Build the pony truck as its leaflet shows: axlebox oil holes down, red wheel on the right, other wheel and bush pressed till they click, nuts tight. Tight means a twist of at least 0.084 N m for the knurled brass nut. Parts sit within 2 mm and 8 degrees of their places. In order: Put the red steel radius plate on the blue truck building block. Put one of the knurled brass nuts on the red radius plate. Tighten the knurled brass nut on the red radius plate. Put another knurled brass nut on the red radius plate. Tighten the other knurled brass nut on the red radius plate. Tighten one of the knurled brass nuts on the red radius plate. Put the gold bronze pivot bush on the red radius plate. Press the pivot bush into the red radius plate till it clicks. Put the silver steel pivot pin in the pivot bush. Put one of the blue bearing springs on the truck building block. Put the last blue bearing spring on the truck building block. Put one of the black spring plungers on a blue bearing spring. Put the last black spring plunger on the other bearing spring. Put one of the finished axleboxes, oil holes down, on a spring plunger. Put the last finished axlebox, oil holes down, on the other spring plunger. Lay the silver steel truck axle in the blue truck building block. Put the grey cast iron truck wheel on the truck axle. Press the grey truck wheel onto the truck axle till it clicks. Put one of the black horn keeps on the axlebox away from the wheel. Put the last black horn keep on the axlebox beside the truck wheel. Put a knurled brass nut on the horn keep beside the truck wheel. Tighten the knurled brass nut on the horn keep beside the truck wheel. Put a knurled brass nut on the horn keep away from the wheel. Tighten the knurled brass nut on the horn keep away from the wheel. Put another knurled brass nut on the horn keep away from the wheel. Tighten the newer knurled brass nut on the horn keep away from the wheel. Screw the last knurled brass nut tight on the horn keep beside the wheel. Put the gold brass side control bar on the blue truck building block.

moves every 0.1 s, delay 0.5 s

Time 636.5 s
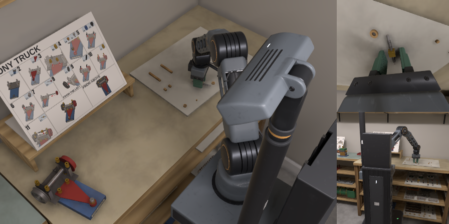C549 R534790541500600500466500406033e545688475

hold
R500500500500500500495
hold
R500500500500500500495
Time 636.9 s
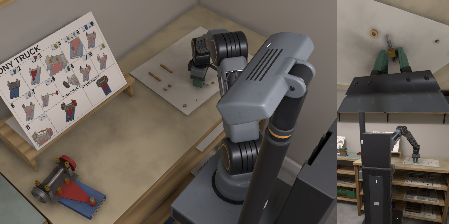C549 R534790541500600501466501406028e545688475

hold
R500500500500500500496
hold
R500500500500500500496
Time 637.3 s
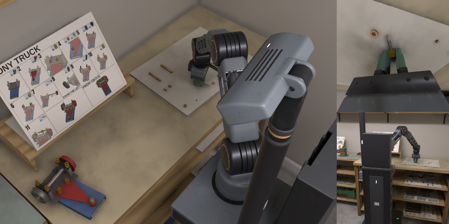C549 R534790541500600501466501406018e545688474

R500500500500500500504
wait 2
R499497499
R497493496
R490487489500498500500
R482484480499496500500
R469482469499492499500
R460482461498488499500
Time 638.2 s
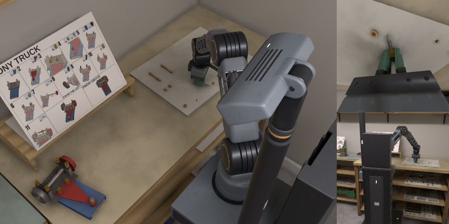C549 R534790541500600501466501406013e545688475

R454483456498485499500
R452485455498484500500
R451486455498483500500
R450487455498483500500
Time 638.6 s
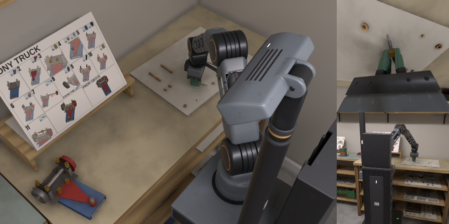C549 R529785535500600501470501405013e544684470

R450488455498483500500
R449489455498483500500
R449489455499483501500
R449490455499483502500
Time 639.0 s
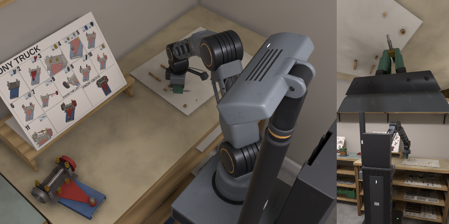C549 R509778517502600499491500400013e537676459

R448490455499483502500
R448490455500483502500
R448491455500482502500
R448492455501482503500
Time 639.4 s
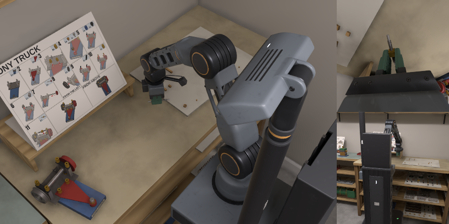C549 R488773498503600498516498401013e531672448

R447492456501483503500
R447492456502483503500
R447493456502483503500
R447494455502483504500
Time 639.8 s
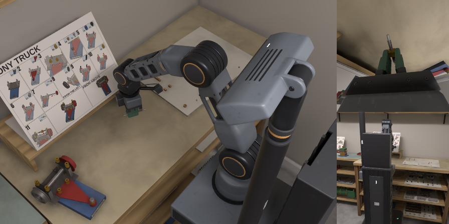C549 R466768480501600499540499408013e524671440

R447495455503483504500
R447496456504483504500
R447497456504483504500
R448499457504485504500
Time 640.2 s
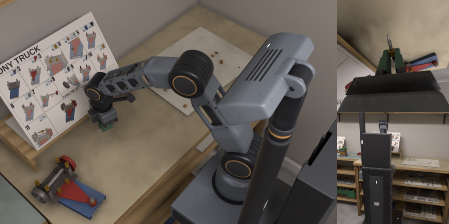C549 R444765461497600501562503421013e516674433

R452502460503489503500
R458505465502492502500
R467510473
R477516481
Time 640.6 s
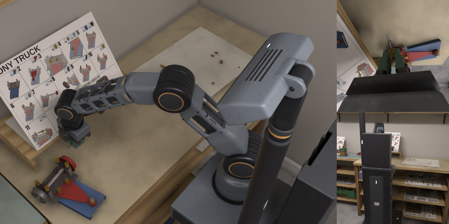C549 R422763443492600505579509439013e505680426

R487523490
R494527496
R498528499
R500526500
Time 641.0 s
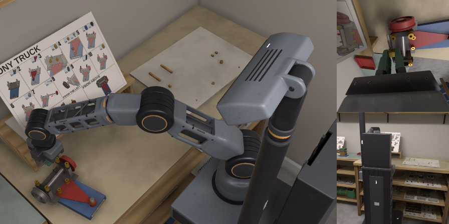C549 R403764427488599507587514452013e493693419

R500520500
R500513500
R500506500
hold
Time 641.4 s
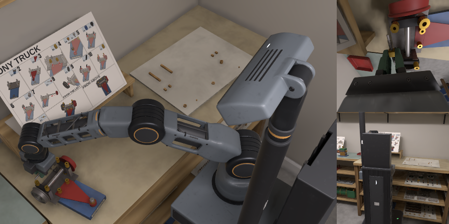C549 R398774423488599507587514452013e487702417

hold
hold
hold
R500502501
